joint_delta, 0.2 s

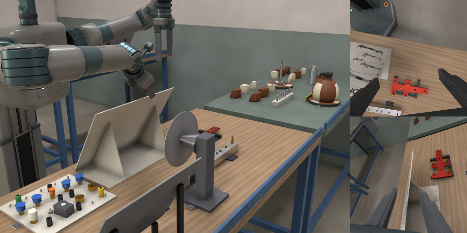R joints 100 37 -98 118 -60 36 8, 493 53 299, -11 78 -62, 82 -28 -50, 50. L joints 112 68 -83 121 -68 109 -123, 447 378 370, 0 0 -100, 0 100 0, 128. Torso joints 768. Base. Camera 998 -1124 648, -30 89 -33, 95 32 -1

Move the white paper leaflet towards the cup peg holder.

R499500496504495495503500 L500500500500500500500500
